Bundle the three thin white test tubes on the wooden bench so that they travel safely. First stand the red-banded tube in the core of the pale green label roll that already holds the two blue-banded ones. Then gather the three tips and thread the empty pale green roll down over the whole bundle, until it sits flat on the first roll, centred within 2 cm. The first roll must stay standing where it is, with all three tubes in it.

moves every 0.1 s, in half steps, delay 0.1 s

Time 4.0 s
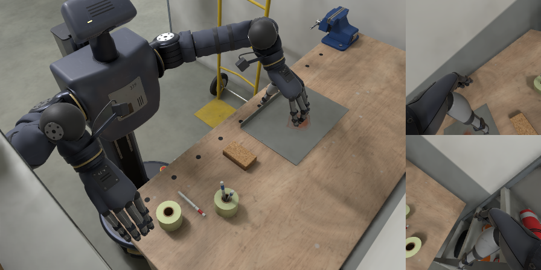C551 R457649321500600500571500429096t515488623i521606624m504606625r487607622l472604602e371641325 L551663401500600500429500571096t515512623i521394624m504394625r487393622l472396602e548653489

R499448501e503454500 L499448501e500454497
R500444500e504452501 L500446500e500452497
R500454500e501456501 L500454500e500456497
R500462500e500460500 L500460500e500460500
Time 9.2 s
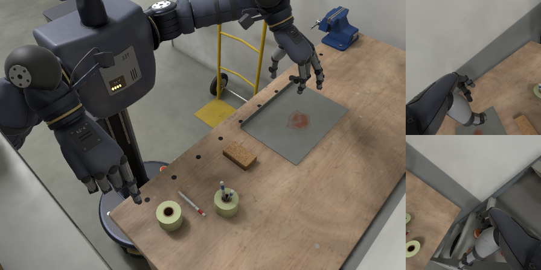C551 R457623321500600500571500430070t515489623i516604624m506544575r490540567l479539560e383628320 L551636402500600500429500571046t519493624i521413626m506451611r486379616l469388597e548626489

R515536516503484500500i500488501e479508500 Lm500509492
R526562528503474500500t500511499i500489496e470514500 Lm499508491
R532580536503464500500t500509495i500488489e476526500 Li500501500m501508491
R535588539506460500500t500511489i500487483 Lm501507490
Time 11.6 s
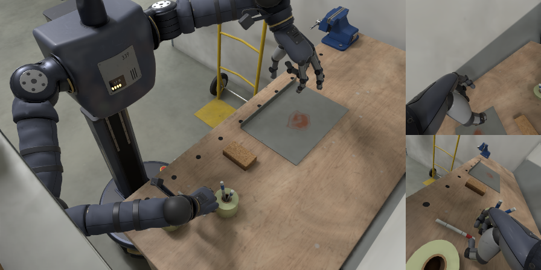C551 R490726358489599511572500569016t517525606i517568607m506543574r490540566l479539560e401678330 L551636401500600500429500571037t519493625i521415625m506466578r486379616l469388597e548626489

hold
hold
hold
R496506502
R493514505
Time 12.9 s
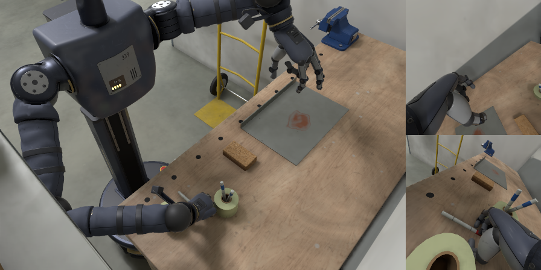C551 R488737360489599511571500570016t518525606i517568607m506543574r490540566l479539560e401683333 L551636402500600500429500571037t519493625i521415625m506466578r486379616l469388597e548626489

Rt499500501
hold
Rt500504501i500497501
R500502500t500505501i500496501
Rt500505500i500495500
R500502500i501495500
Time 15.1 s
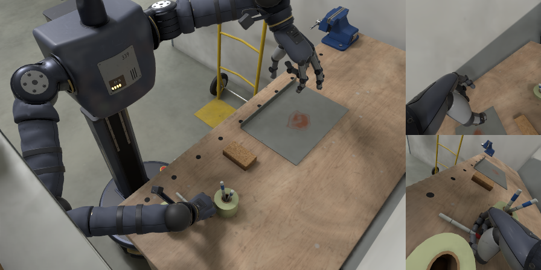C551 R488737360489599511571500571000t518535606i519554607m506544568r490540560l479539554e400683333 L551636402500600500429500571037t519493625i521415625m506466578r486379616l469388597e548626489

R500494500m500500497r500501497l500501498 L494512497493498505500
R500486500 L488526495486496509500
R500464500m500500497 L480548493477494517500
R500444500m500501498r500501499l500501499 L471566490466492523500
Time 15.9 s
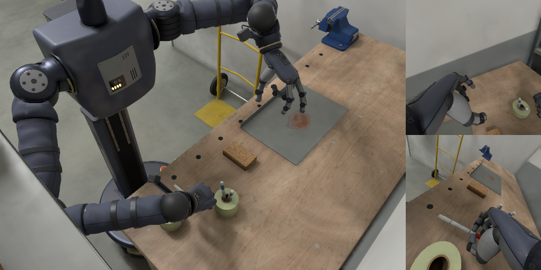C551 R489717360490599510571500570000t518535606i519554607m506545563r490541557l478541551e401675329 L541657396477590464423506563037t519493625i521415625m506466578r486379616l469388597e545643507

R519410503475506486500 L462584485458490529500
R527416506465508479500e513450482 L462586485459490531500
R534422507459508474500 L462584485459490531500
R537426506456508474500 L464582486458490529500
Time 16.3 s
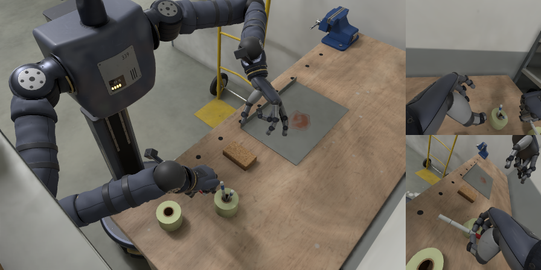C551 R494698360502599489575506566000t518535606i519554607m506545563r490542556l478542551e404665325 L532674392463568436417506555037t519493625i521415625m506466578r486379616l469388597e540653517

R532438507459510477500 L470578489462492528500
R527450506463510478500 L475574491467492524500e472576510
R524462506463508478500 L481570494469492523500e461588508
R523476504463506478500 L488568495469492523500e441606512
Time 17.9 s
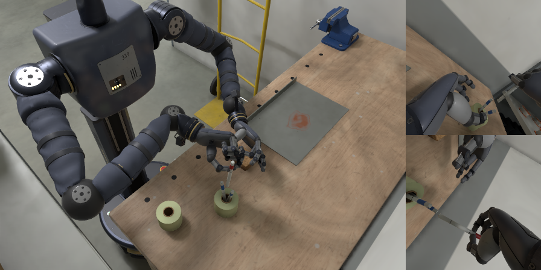C551 R515678360534521408593505536000t518535606i519554607m506545563r490542556l478542551e426664334 L524704389457514411410500544037t519493625i521415625m506466578r486379616l469388597e515693521

hold
R504508498503502500500e504498501
R507518498504502498500
R506536500504500498500
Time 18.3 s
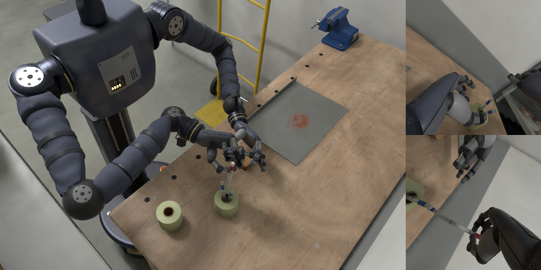C551 R516679360533522408594505535000t518535606i519554607m506545563r490542556l478542551e427664334 L524704389457514411410500544037t519493625i521415625m506466578r486379616l469388597e515693521

R501554501506500500500
R499560501
R497556503
R497548503e496518507
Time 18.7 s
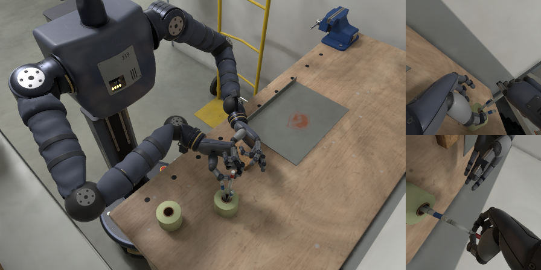C551 R516691360533524409594503535000t518535606i519554607m506545563r490542556l478542551e425670336 L524704389457514411410500544037t519493625i521415625m506466578r486379616l469388597e515693521

R497538503
R497532503
R497528503
R497522500
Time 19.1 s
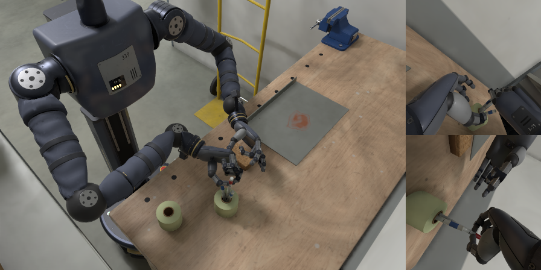C551 R516699361533524409594503535000t518535606i519554607m506545563r490542556l478542551e424674337 L524704389457514411410500544037t519493625i521415625m506466578r486379616l469388597e515693521

R499516499
R500508500
hold
R499500501
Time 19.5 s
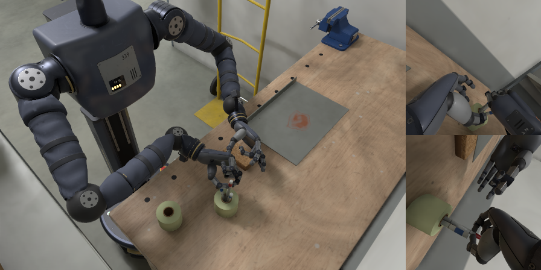C551 R515702361533524409594503535000t518535606i519554608m506545563r490542556l478542551e424676338 L524704389457514411410500544037t519493625i521415625m506466578r486379616l469388597e515693521

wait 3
R500502500
R500506500
R500510500
R500512500
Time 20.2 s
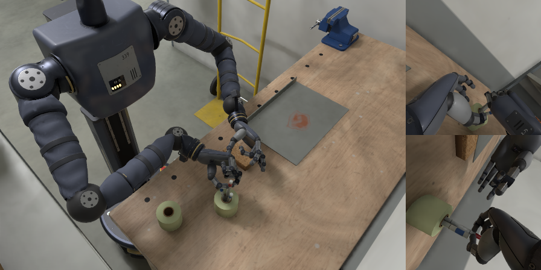C551 R515702361533524409594503535000t518535606i519554608m506545563r490542556l478542551e424676338 L524704389457514411410500544037t519493625i521415625m506466578r486379616l469388597e515693521

R499512501
R499510501
R500510500
R500510500
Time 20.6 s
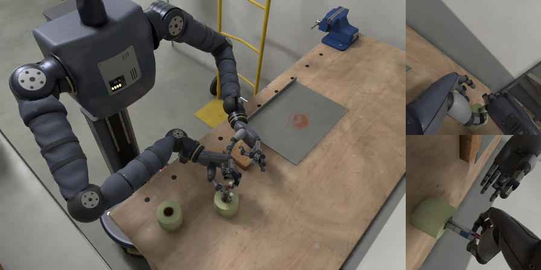C551 R515705361533524409594503535000t518535606i519554608m506545563r490542556l478542551e423678339 L524704389457514411410500544037t519493625i521415625m506466578r486379616l469388597e515693521

R499510501
R499512501
R499512501
R499510501
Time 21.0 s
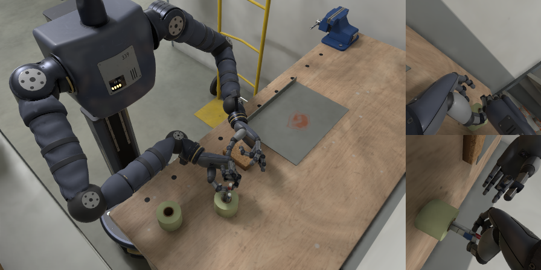C551 R515707361533524409594503535000t518535606i519554608m506545563r490542556l478542551e423679339 L524704389457514411410500544037t519493625i521415625m506466578r486379616l469388597e515693521

R500510500e503498500
R500510500
R500510500
R499512501
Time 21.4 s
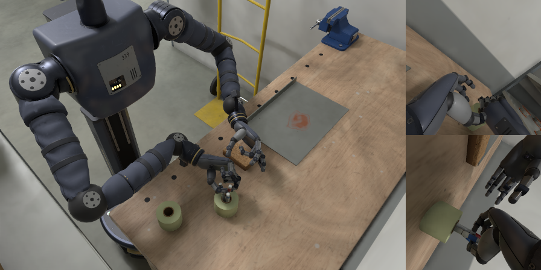C551 R515710361533524409594503535000t518535606i519554608m506545563r490542556l478542551e423679339 L524704389457514411410500544037t519493625i521415625m506466578r486379616l469388597e515693521

R499510501
R499510501
R497508500
hold
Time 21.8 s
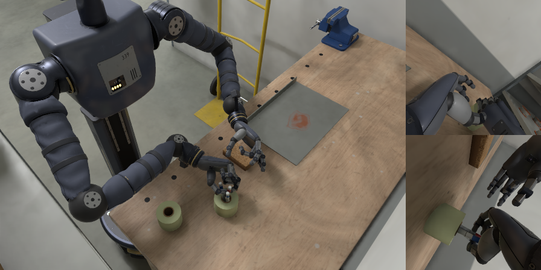C551 R515712361533524409594503535000t518535606i519554608m506545563r490542556l478542551e423680340 L524704389457514411410500544037t519493625i521415625m506466578r486379616l469388597e515693521

hold
R500500500
hold
Rt500503499i500496498
R500498500t501500500i500499500
Rt500498500i500502500
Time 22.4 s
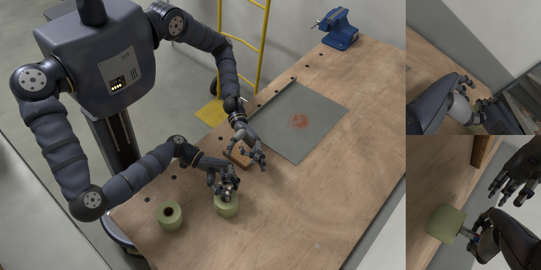C551 R515712361533524409594503535000t518535606i519554608m506545563r490542556l478542551e423680340 L524704389457514411410500544037t519493625i521415625m506466578r486379616l469388597e515693521

R500496500t500497501i500503500
Rt500496501i500504500
R500496500t500493500i499510500m500499503r500499502l500499501
R500494500t499487501i498517500m500499506r500499506l501497503
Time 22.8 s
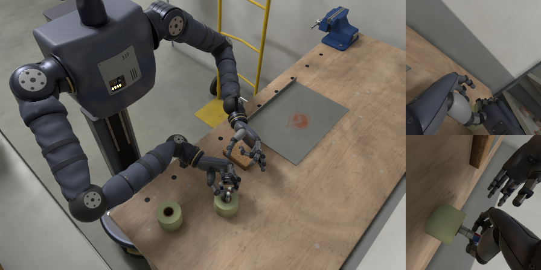C551 R515712361533524409594503535006t518531607i519558608m506545563r490542556l478542551e423680340 L524704389457514411410500544037t519493625i521415625m506466578r486379616l469388597e515693521

R500486500t497484506i497522506r500499505l500499504
R500474500t497483514i497524517m500500506l501499503
R497462503501500501500t498476516i498526516m500500505r500500502l501499505
R489454515507500501500t500473510i500524507m500499505r500500502
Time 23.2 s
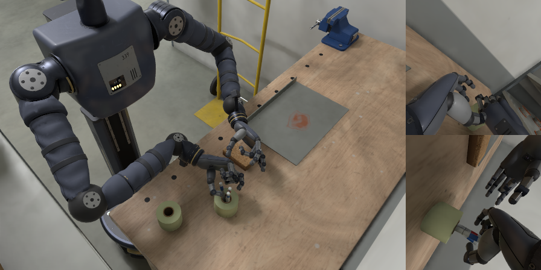C551 R515709361533524409594503535033t516515614i515582617m506544569r490541561l478540554e423679339 L524704389457514411410500544037t519493625i521415625m506466578r486379616l469388597e515693521

R475454531514502505500t502481503r500500502l500500504e507486495
R460458536523502507500t500492499r500500502l500500502e501488493
R446466530532502510500t499497499r500500502e484494488
R437478511540504512500r500500502e462498479 L497502497
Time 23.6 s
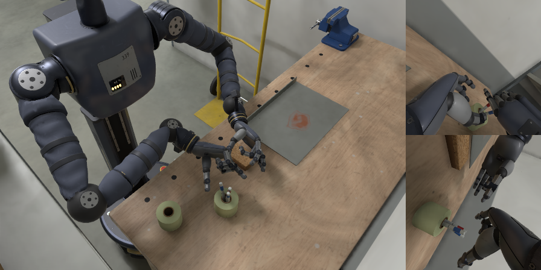C551 R508699368531538413594502535071t516489623i515606624m506543574r490541564l478539559e422676337 L524704389457514411410500544037t519493625i521415625m506466578r486379616l469388597e515693521

R433488485546506514500e437494468 L494504489
R430492467549506514500e417488461 L487512475
R430494461550504516500 L481522459
R430496459552504517500 L473530446
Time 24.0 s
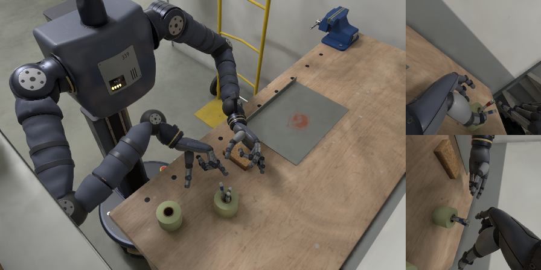C551 R493697365523568430595501532072t515488623i515606624m506543574r490541565l478539559e405674329 L523706385457514411410500544037t519493625i521415625m506466578r486379616l469388597e514697516

R430496459550504516500 L470532438499500499500
R431498460550504516500 L470532438
R431498460550504516500 L471524442
R440508462549504514500 L473516449
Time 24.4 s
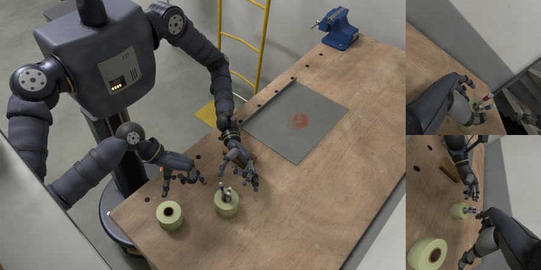C551 R480697359514589456595500530072t515488623i515606624m506543574r490541566l478539559e387669325 L517712373457513411410500544037t519493625i521415625m506466578r486379616l469388597e510705506

R452524470545504513500 L476510455
R468542479537504512500 L481506461
R485560487529502510500 L485502468
R495562493522502506500 L490500475
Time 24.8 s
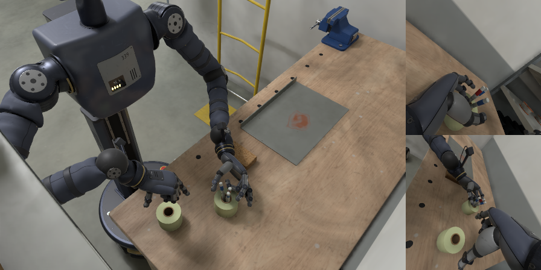C551 R468703353504599487596500528072t515488623i515606624m506543574r490541566l478539559e369664325 L512714363457513411410501544037t519493625i521415625m506466578r486379616l469388597e507709496

R500548497514502505500 L495500485
R500528497507502504500 L495500493
R500512500
R499502501500500500500
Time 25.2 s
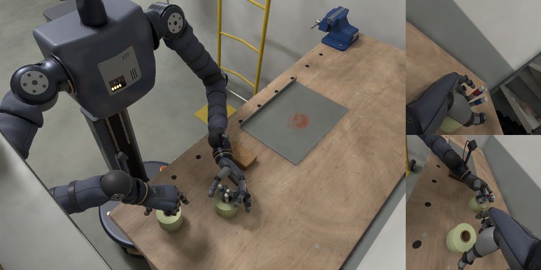C551 R468713352500600499596501526072t515488623i515606624m506543574r490541566l478539559e368668327 L510714359457514411410500544037t519493625i521415625m506466578r486379616l469388597e507710492

L500500500
R500500500
Lt500495500i500505500
Lt499488500i501503501
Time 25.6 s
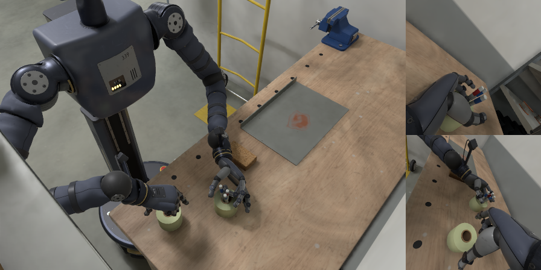C551 R468713353500600499596501526072t515488623i515606624m506543574r490541566l478539559e368668327 L510714359457514411410500544037t519492625i521415625m506466578r486379616l469388597e507710492

Lt497489501i502503501
Lt498490500i502503501
Lt499491500
Lt501490500i501503501
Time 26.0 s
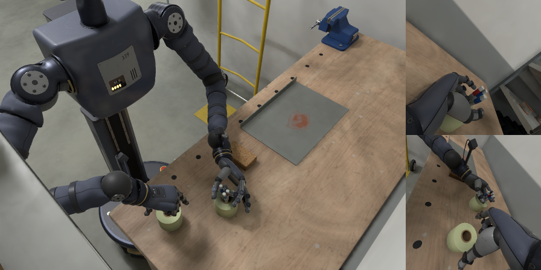C551 R468713353499600499596501526072t515488623i515606624m506543574r490541566l478539559e368668327 L510714359457514411410500544023t517481625i523419626m506466578r486379616l469388597e507710492

Lt501491500i500503501
Lt501491500
Lt501491499i500503500
Lt501491499i500503501
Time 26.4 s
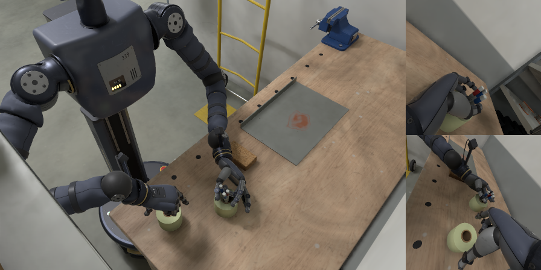C551 R468713353500600499596501526072t515488623i515606624m506543574r490541566l478539559e368668327 L510714359457514411410500544010t518470625i523423627m506466578r486379616l469388597e507710492

hold
Li499503500
Li499504500
hold
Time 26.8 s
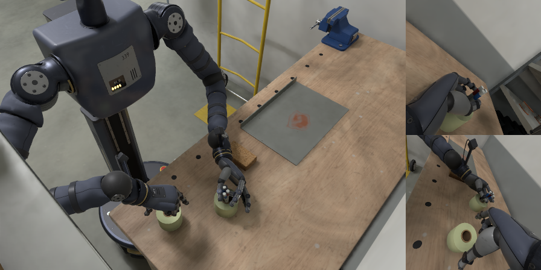C551 R468713353500600499596501526072t515488623i515606624m506543574r490541566l478539559e368668327 L510714359457514411410500544000t519461624i523427628m506466578r486379616l469388597e507710492

Rm500500501 Li500503500
Ri502500500m499501510 Li500504500
Ri505500500m498512532 Li500504500
Ri507500500m499534546 Li500504500
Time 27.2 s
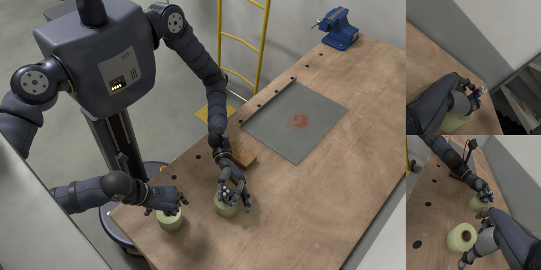C551 R468713353500600499596501526072t515488623i516606624m506543577r490541566l478539559e368668327 L510714359457514411410500544000t519461624i522430628m506466578r486379616l469388597e507710492

Ri506501500m501554538 Li500505499
Rm502549519 Li499505499
Rm502531503 Li499505499
Rm500514499 Li499504500
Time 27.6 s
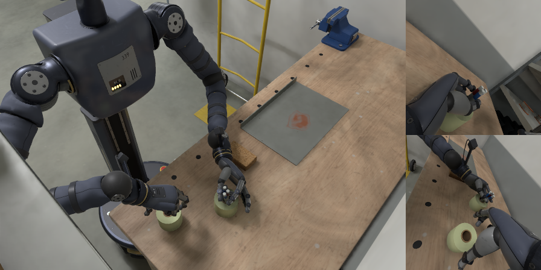C551 R468713353499600499596501526096t515488623i523606624m506598626r490541566l478539559e368668327 L510714359457514411410500544000t519461624i522437627m506466578r486379616l469388597e507710492

Li500504499
Rm500502500 Li500505499
Li500506499
hold
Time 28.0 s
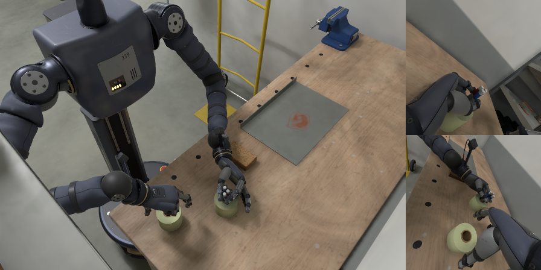C551 R468713353500600499596501526096t515488623i523606624m506606625r490541566l478539559e368668327 L510714359457514411410500544000t519461624i521441626m506466578r486379616l469388597e507710492

Li500503499
Li500501499m500499500
Lt501499499
Li499501500m500499501
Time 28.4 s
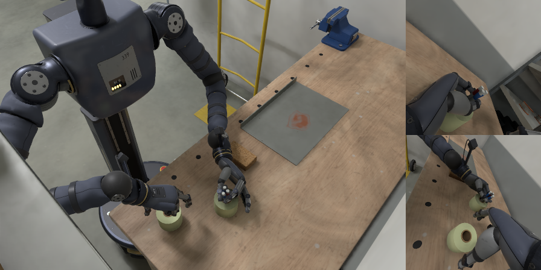C551 R468713353500600499596501526096t515488623i523606624m506606625r490541566l478539559e368668327 L510714359457514411410500544000t519461624i521445625m506466578r486379616l469388597e507710492

Li499502499
Lt501498499i499503499m500500502
R500506500t500514501i500487501m500491500 Lt500497499m500501502
R500516500t500517501i500483501m500487500 Lt501496499
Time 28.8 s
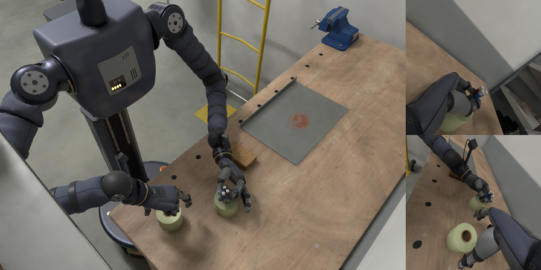C551 R468713353500600499596501526096t515488623i523606624m506606625r490541566l478539559e368668327 L510714359457514411410500544000t519461623i520446625m506466578r486379616l469388597e507710492

R500528500501498499500t500515501i500486501m500487500 Lt501495499i501503500
R500540500t500511500i500488500m500487500 Lt502494498m500501499
R499542499t500507500i500494500m500489500 Lt501494498m500501497
R499532499t500502500i500499500m500499500 L500498500m500500497
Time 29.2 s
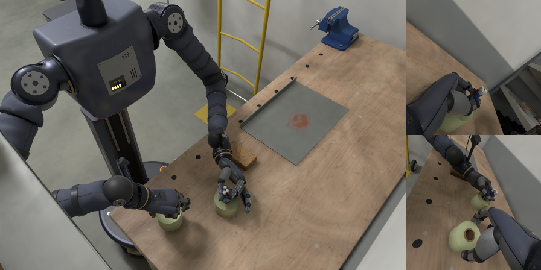C551 R468719353500600500596500527070t515505624i523589625m506591625r490541566l478539559e367670328 L510714359457514411410500544000t520459623i521446626m506467579r486379616l469388597e507710492

R499522499501500501500t500512500i500496500m500498500 L500496500t498504502i499498500m500499500
Rt501520500i499492501m500495500r500500497l501501498 L501494501t497505502i499496500
Rt501526498i499488500m500490499 L501492501t496505501i499496500
Rt501524498r500500497l501501497 L501494501t499502501i500500499
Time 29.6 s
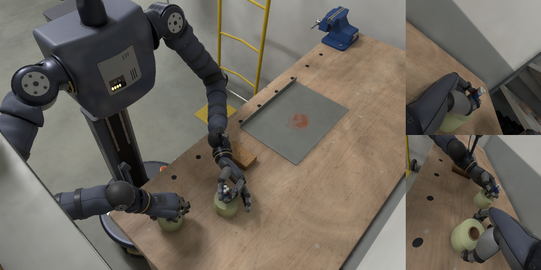C551 R468723352500600501596500527071t515505624i524590625m506590625r490541565l479539559e367671328 L510714359457514411410500544000t519461624i521444626m506466578r486379616l469388597e507710492

Ri499487500r500500497 Lt501500500i500503499
Rl500500498
R500500500r500500497l500500498
hold
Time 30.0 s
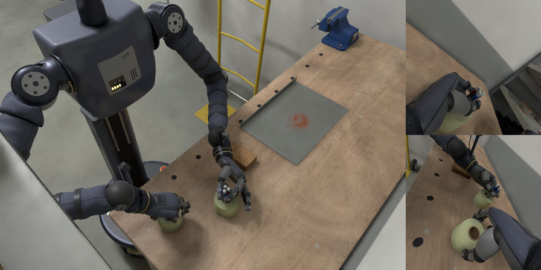C551 R468723352500600501596500527069t515506624i524590625m506590625r490541561l479540556e367671328 L510713360457514411410500544000t518463624i521445625m506466578r486379616l469388597e508710492

Rr500501497l500501498
hold
Rr500501497l500501498
hold
R501502501 L501498501
R503504503r500501499l500501499
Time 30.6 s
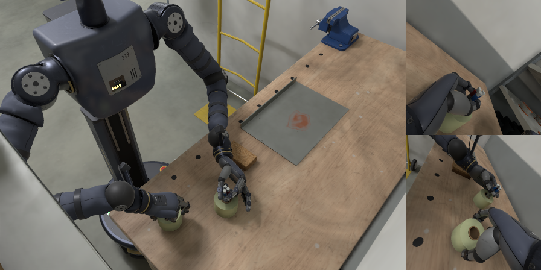C551 R468723352500600501596500527069t515506624i524590625m506590625r490542557l478541552e367671328 L510713360457514411410500544000t519462624i521446625m506466578r486379616l469388597e508710492

L501496501
L501496501
hold
hold
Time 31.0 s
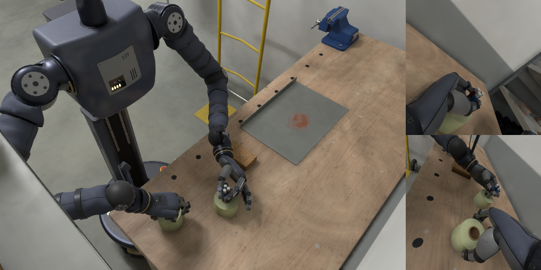C551 R468723353500600500596500527069t515506624i524590625m506590625r490543556l478542551e367671328 L511712360457514411410500544000t519462624i521446625m506466578r486379616l469388597e509709493

R500498500
R500488500
R501468501
R506446503499500499500
R509428502
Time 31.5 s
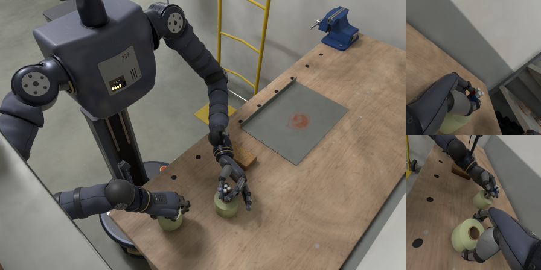C551 R468720353500600501596500527069t515506624i524590625m506590625r490543556l478542551e367670328 L511712360457514411410500544000t519462624i521446625m506466578r486379616l469388597e509709493

R513414504
R520412505
R529416507
R547428510
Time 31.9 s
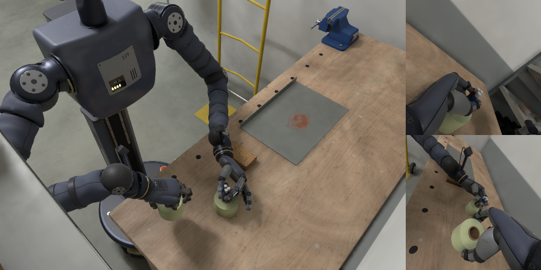C551 R472701354501600500596500527069t515506624i524590625m506590625r490543556l478542551e374665324 L511712360457514411410500544000t519462624i521446625m506466578r486379616l469388597e509709493

R565442515
R576452517
R580462518
R580474518
